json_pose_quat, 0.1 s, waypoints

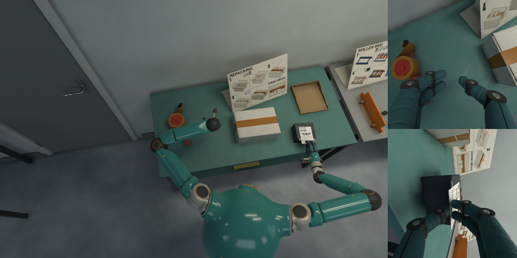R 554 -359 79, 95 21 -24, 24 5 97, 0, tips 0 -9 145, 12 5 145, -12 5 145. L 520 250 207, 43 9 -90, -5 -99 -12, 22, tips 0 20 145, 12 -19 147, -12 -19 147. Base. Camera -107 188 1595, 38 10 -92, 20 -98 -3
{"right": {"position": [0.554, -0.359, 0.079], "rotation": [0.385, 0.493, 0.615, 0.480], "gripper": 0.000, "thumb": [0.000, -0.009, 0.145], "index": [0.012, 0.005, 0.145], "middle": [-0.012, 0.005, 0.145]}, "left": {"position": [0.520, 0.250, 0.207], "rotation": [0.053, -0.974, 0.038, -0.219], "gripper": 0.022, "thumb": [0.000, 0.020, 0.145], "index": [0.012, -0.019, 0.147], "middle": [-0.012, -0.019, 0.147]}, "base": [0.000, 0.000, 0.000]}

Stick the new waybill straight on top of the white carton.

{"right": {"position": [0.534, -0.362, 0.090], "rotation": [0.383, 0.495, 0.617, 0.477], "thumb": [0.000, 0.003, 0.141], "index": [0.012, 0.003, 0.143], "middle": [-0.012, 0.002, 0.142]}, "left": {"position": [0.522, 0.232, 0.208], "rotation": [0.054, -0.973, 0.038, -0.220], "middle": [-0.012, -0.019, 0.146]}}
